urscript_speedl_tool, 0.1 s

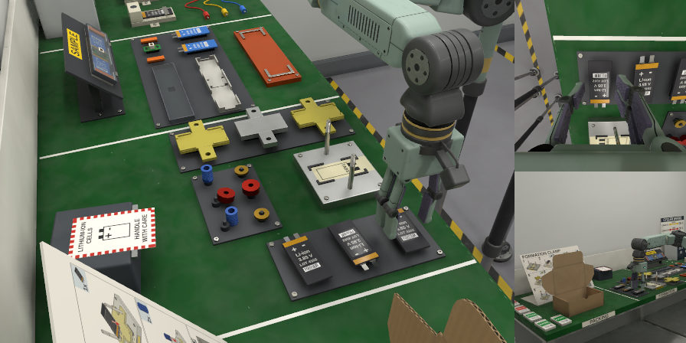R 201 547 533, -2 100 -4, -95 -3 -30, 52. Base. Camera 589, -2 65 76, 100 3 0

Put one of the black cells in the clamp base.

speedl(in_tool([0.007, 0.000, 0.036, 0.08, -0.13, -0.01]), a=5)
rq_move(144)
set_base([0.000, 0.000, 0.00])
